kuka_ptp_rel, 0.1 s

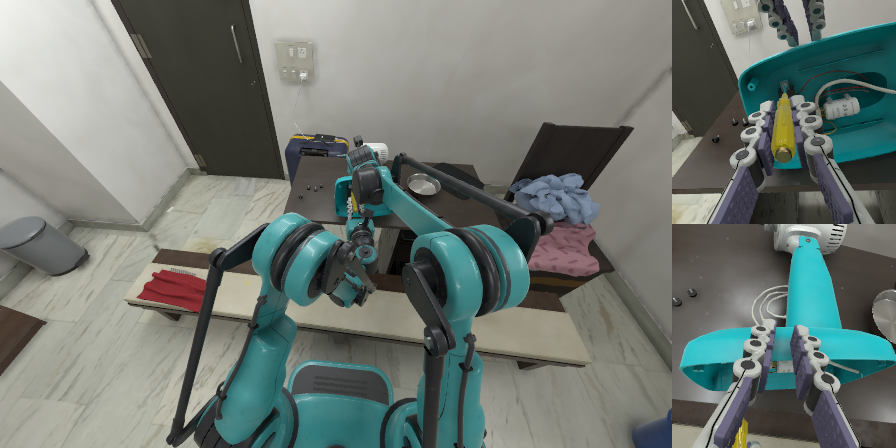R joints -17 30 112 -20 48 -154, 769 -22 213, 72 -4 -70, -4 -100 2, 17. L joints -31 37 158 -81 41 80, 659 -2 161, 98 17 -11, 16 -99 -4, 14. Torso joints 13. Camera 51 7 766, 64 6 -77, 9 -100 0

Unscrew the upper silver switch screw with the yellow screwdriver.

R: GRIP(17.1)
L: PTP_REL {A1 -0.08, A2 0.05, A3 0.03, A4 0.02, A5 0.06, A6 -11.83}
L: GRIP(0.0)
